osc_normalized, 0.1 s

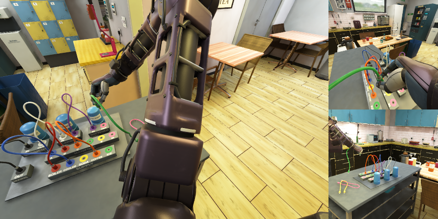R 323 -438 296, 18 62 -76, 96 -28 0, 2, tips 13 29 104, 14 50 105, 6 38 53, -9 36 47, -18 35 42. Base. Head -86 41. Camera 56 -87 590, 5 -75 -66, -100 -7 0

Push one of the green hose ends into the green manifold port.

[0.008, 0.006, -0.001, -0.006, 0.004, 0.000, 1.00, 0.005, -0.012, 0.006, 0.000, 0.012, 0.006, 0.000, 0.000, 0.000, 0.000, 0.000, 0.000, 0.000, 0.000, 0.000, 0.000, 0.000, 0.000, 0.000, 0.000]
